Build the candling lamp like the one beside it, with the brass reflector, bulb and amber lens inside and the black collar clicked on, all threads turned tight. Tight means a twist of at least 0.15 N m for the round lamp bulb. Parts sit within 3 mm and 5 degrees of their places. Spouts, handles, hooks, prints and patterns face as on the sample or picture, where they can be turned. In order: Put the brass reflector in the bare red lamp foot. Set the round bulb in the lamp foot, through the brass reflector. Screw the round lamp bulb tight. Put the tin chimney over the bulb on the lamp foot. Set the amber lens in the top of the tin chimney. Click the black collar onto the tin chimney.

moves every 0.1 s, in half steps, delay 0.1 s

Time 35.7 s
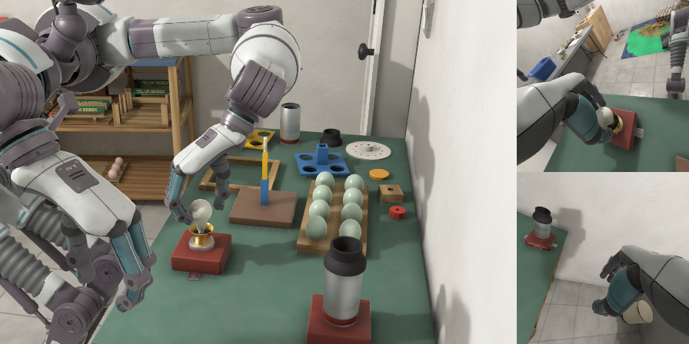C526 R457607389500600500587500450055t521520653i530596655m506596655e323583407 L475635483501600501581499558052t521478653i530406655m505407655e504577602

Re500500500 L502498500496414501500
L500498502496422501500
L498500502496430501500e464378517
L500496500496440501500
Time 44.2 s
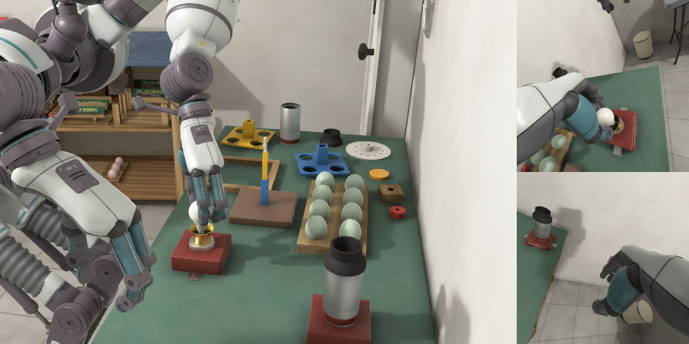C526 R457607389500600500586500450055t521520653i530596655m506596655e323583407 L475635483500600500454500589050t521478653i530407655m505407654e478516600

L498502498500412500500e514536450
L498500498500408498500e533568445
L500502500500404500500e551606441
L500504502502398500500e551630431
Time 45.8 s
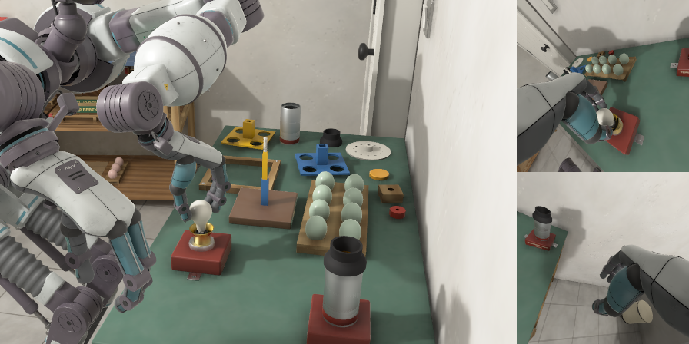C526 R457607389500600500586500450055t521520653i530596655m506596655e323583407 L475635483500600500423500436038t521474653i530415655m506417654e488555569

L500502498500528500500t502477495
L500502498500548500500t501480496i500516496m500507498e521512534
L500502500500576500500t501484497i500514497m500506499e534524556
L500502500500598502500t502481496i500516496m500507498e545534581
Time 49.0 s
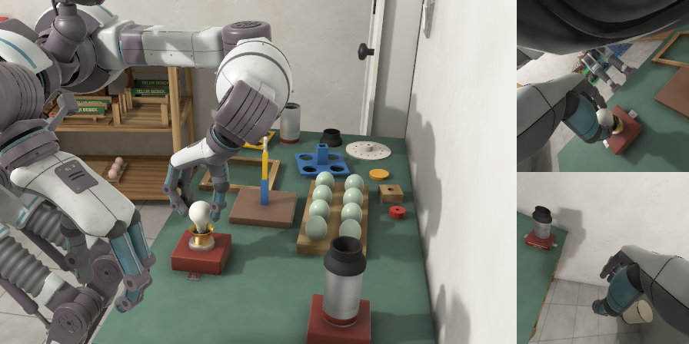C526 R457607389500600500586500450055t521520653i530596655m506596655e323584407 L475635483500600500588500452040t521475653i530413655m506416655e496581575

L500502500500462500500t501501500i500499500m500499500e513496537
L502500500500434500500t501505500i500494500m500494500
L502500500500408500500t501506500i500493500m500491500e530494587
L502500502498394500500t500503500m500493500
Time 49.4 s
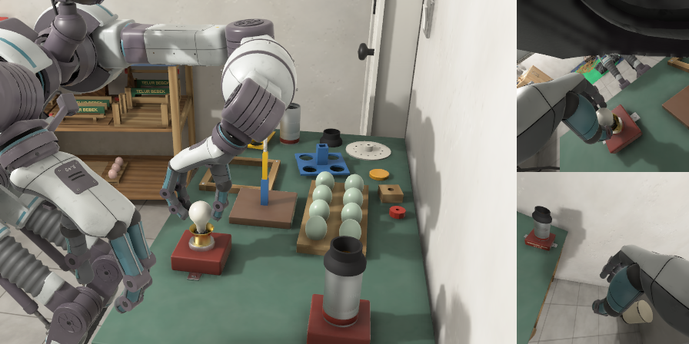C526 R457608389500600500586500450055t521520653i530596655m506596655e323584407 L474636483500600501597500477044t521476653i530411655m506414655e499581581

L502498502498390500500t500499500i500499500e527476615
L502496500496390503500t500497500e519456611
Re500496500 L500496500496394503500
L500496500496402501500
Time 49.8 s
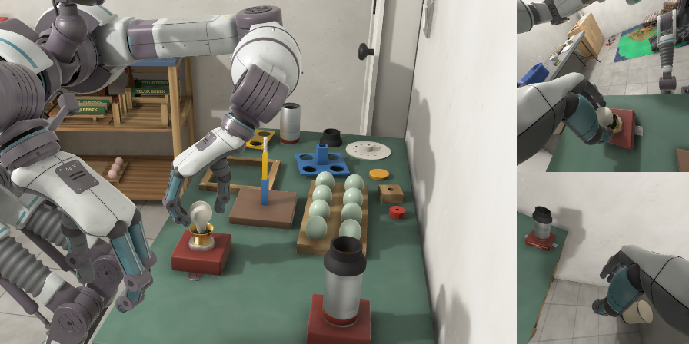C526 R457608389500600500586500450055t521520653i530596655m506596655e323585407 L475636483501600502586498550052t521478653i530406655m506407655e504575602

L500494500496414501500
L498500500496422501500e472390532
L500498500496432501500e457370510
L498498500496444499500
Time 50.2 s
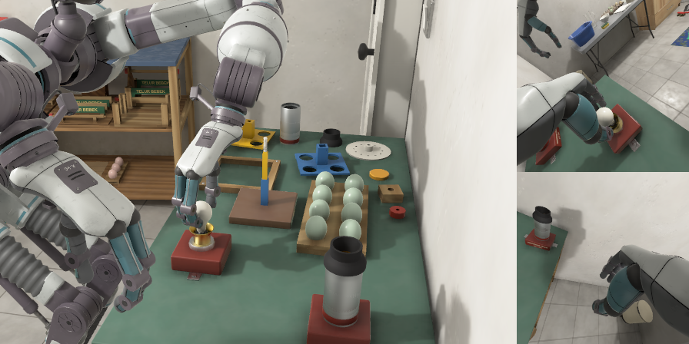C526 R457608389500600500586500450055t521520653i530596655m506596655e323584407 L475636483500600502540499592050t522477653i530407655m506407655e501556613

L498498500498452498500
L498500500498456500500
L500500500498456500500e419380450
L500500500500456498500e423400450
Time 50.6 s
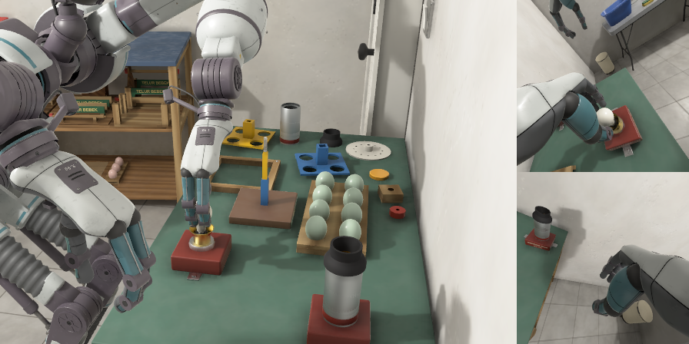C526 R457607389500600500586500450055t521520653i530596655m506596655e323584407 L475636483500600500503500600050t522477653i530407655m506407655e489530609

L498498500500456498500e442434461
L498500500500456500500e477476481
L502500500500456500500e508508497
L502500500500456500500e525530505
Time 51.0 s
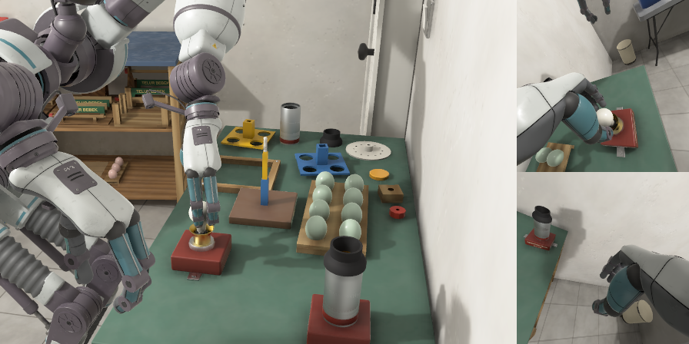C526 R457608389500600500586500450055t521520653i530596655m506596655e323584407 L475636483500600500472500596050t522477653i530407655m506407655e478516602

L502500500500450500500e537548503
L500500498500432500500e526542482
L500500498500416500500
L498500498500408498500e504530435
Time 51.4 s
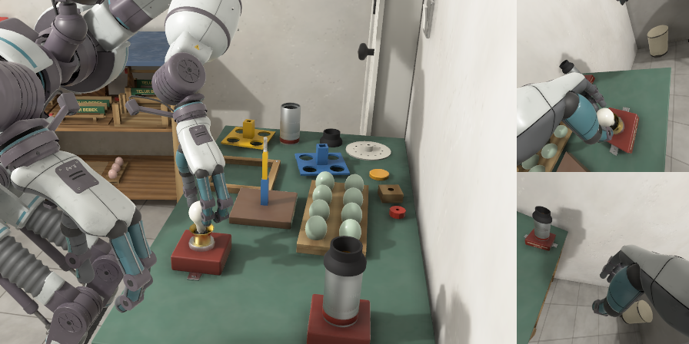C526 R457607389500600500586500450055t521520653i530596655m506596655e323584407 L475636483499600500439500579050t522477653i530407655m506407655e484524601

L498500498502404498500e530574434
L498504502502402500500e547618431
L500504502502400502500e545640426
L498504502502396502500t500497500i500505500m500504500e525628418
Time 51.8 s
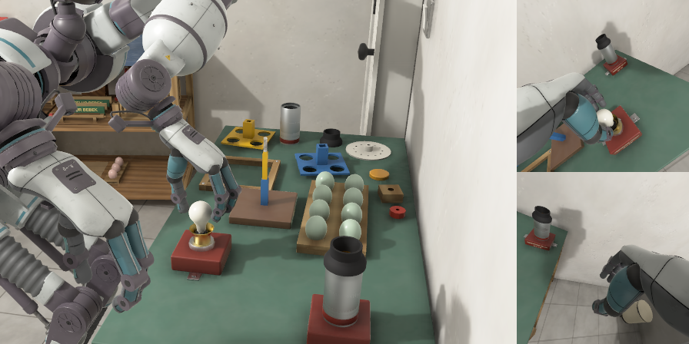C526 R456607389500600500586500450055t521520653i530596655m506596655e323584407 L475635483500600499403500524050t521477653i530407655m506407655e488537589

L496504501504392501500t500495500i500507500m500505500
L494502501504402499500t500501500i500507500m500505500
L496502501504426499500t500501500i500507500m500505500
L498502502504456499500i500502500m500505500
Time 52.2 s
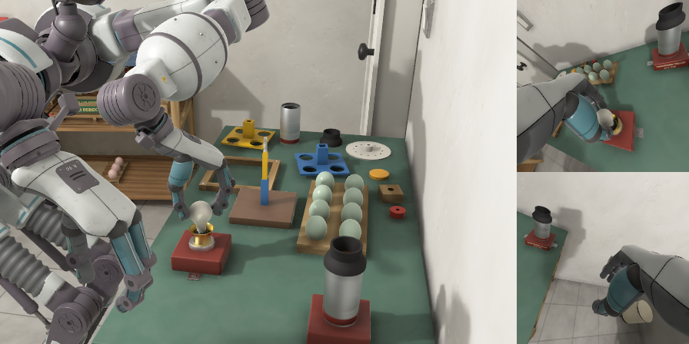C526 R457608389500600500586500450055t521520653i530596655m506596655e323584407 L475635483500600498412499453043t521476653i530413655m506411655e491556574

L498502502504480501500m500505500
Lm500505500
Lm500506500
Lt500496500i500505499m500501500
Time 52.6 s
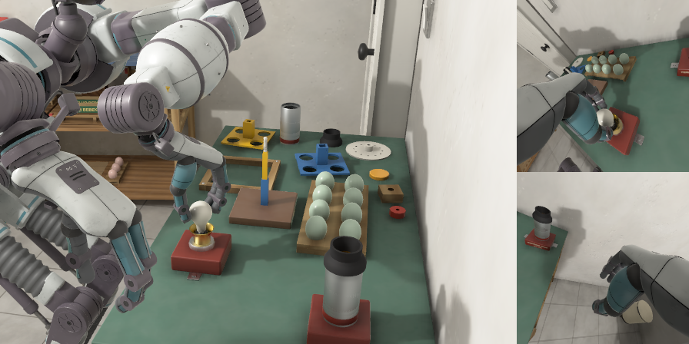C526 R457608389500600500586500450055t521520653i530596655m506596655e323584407 L475636483500600500423500436041t521477653i530414655m506416655e489559569

L498502498500502500500t501487498i499511497m500504498
L498502498500506500500t502478496i499516496m501506497
L498502498500518500500t502476495i499517495m501508497
L500502498500536500500
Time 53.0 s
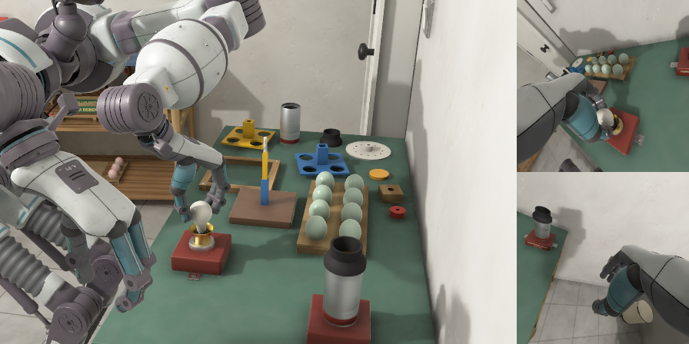C526 R457608389500600500586500450055t521520653i530596655m506596655e323584407 L475636483500600500422500437037t521474653i530416655m506418655e489559569

L500502498500560500500t502478495
L500502498500586502500e533508568
L500502498500604502500i500517495e546534589
L500502498498610500500e552554604
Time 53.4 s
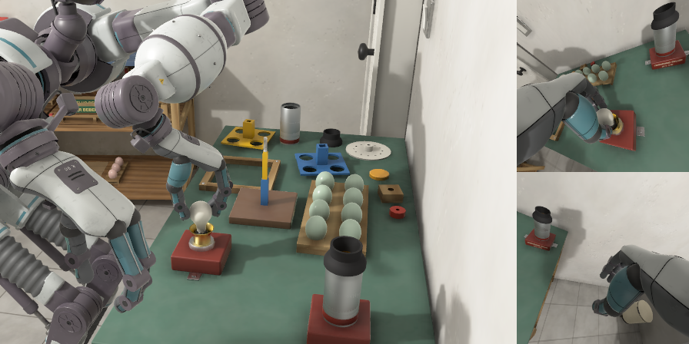C526 R457607389500600500587500450055t521520653i530596655m506596655e323584407 L475636483500600501404500472036t521473653i530415655m506418655e492558577

L500500500498612500500
L500500500498612500500
L498500500498610500500e529532613
L500500500498602502500
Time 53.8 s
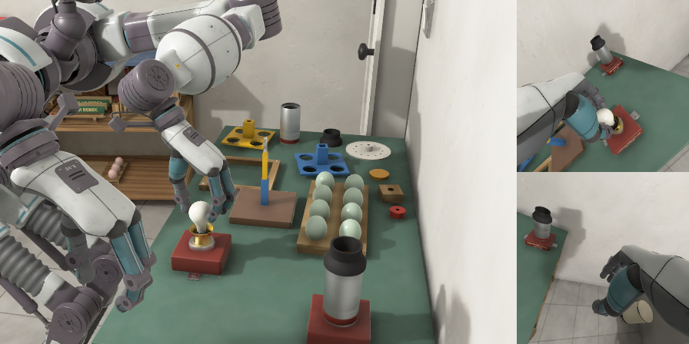C526 R457608389500600500586500450055t521520653i530596655m506596655e323583407 L475636483500600501412500548036t521474653i531416655m506418655e501566598

L500500502498594502500e515530585
L500500502496586503500
L500500502496580503500
L500500502498576502500
